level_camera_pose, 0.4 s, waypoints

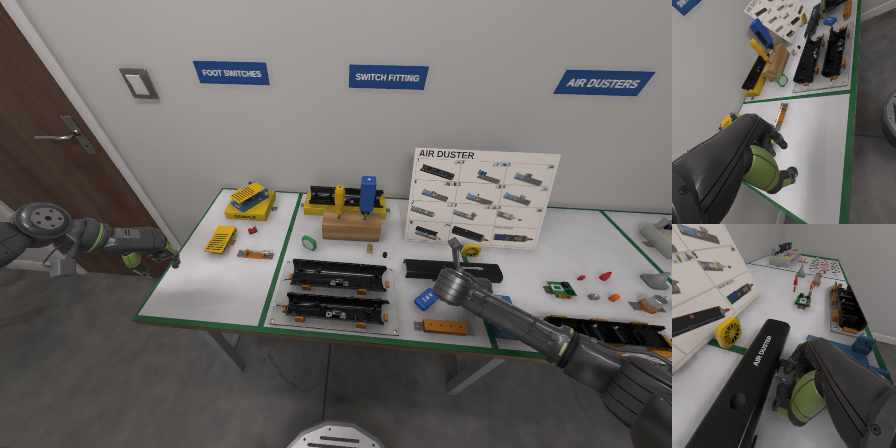R 370 640 388, 7 86 50, 99 -1 -12, 7, tips 17 31 106, 18 63 108, 6 43 74, -10 40 66, -22 39 60. L -410 496 349, 0 100 0, -81 0 -59, 18, tips 15 -24 124, 15 -70 125, 6 -43 74, -10 -40 66, -22 -39 60. Base. Camera 637, 0 70 71, 100 0 0
R593660347507586550599499488007t500500500i500500500m500500500r500500500l500500500 L397624337500600500419500441018t500500500i500500500m500500500r500500500l500500500 B500500500

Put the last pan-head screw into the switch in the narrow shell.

R593660347507586550599499488000t500505500i501491500 L398624337500600500419500441018t500501500
